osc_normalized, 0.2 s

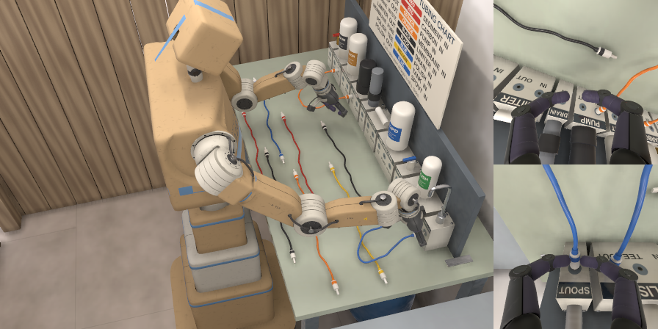R 585 -339 64, 34 -1 -94, 3 100 0, 12, tips 0 -15 129, 0 14 130. L 505 202 102, 42 6 -91, -43 89 -13, 17, tips 0 17 130, 0 -16 130. Base. Camera -9 -1149 1428, 8 67 -74, 98 -20 -7

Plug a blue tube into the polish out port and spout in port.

[0.003, 0.003, -0.013, 0.000, 0.000, 0.000, 0.72, 0.000, -0.006, -0.001, 0.000, 0.006, 0.001, 0.000, 0.000, 0.000, 0.000, 0.000, 0.000, 0.73, 0.000, 0.000, 0.000, 0.000, 0.000, 0.000, 0.000, 0.000, 0.000]
